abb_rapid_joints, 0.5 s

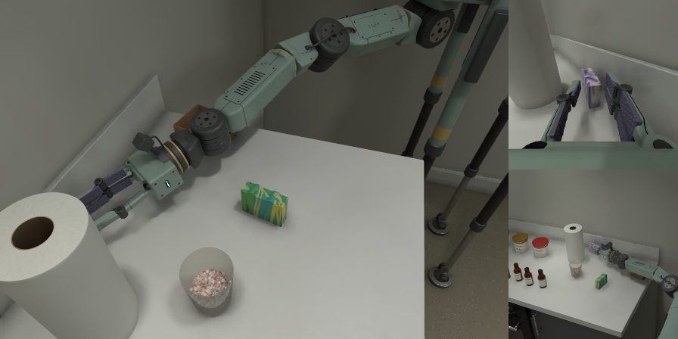R joints -45 98 -123 30 -145 12 90, 740 806 65, 52 84 -15, 85 -53 0, 42. Torso joints 592. Camera 367 1075 548, 22 -66 -72, -95 -30 -2
MoveAbsJ [-44.6,98.5,-123.1,30.4,-145.2,11.7,90.2], vmax, fine, tool0;
g_MoveTo 42.1;
Set_torso [592.3];

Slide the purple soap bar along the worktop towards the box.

MoveAbsJ [-50.6,95.3,-133.0,18.3,-124.4,6.1,78.0], vmax, fine, tool0;
